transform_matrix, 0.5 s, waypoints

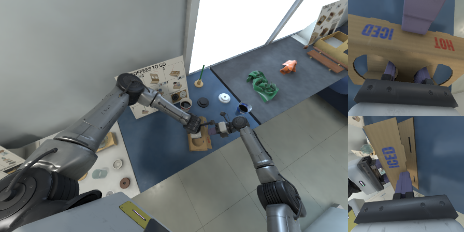R 521 -47 838, -44 65 -62, 35 -51 -78, 0. L 477 19 825, 17 -27 -95, -83 -56 0, 39. Base. Camera 213 31 1523, 38 22 -90, 51 -86 0
right matrix: 0.829 0.350 -0.436 0.521 0.559 -0.515 0.650 -0.047 0.003 -0.783 -0.622 0.838; gripper: 0.000
left matrix: 0.528 -0.831 0.173 0.477 -0.788 -0.556 -0.266 0.019 0.317 0.005 -0.948 0.825; gripper: 0.039
base: 0.000 0.000 0.000

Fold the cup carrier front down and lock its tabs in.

right matrix: 0.829 0.351 -0.436 0.509 0.560 -0.517 0.647 -0.031 0.001 -0.781 -0.625 0.819; gripper: 0.001
left matrix: 0.539 -0.831 0.136 0.476 -0.806 -0.556 -0.204 0.020 0.245 0.000 -0.969 0.815; gripper: 0.029
